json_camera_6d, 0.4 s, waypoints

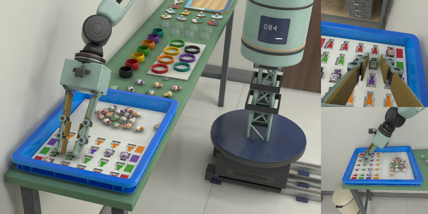R -255 110 1366, -20 97 -11, -96 -17 23, 33. Camera 847, 3 -86 -51
{"arm": {"position": [-0.255, 0.110, 1.366], "rotation": [-0.208, -0.152, -0.966, -0.957, -0.172, 0.233], "gripper": 0.033}}

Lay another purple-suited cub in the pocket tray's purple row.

{"arm": {"position": [-0.230, 0.050, 1.401], "rotation": [-0.268, -0.034, -0.963, -0.948, -0.169, 0.270], "gripper": 0.021}}
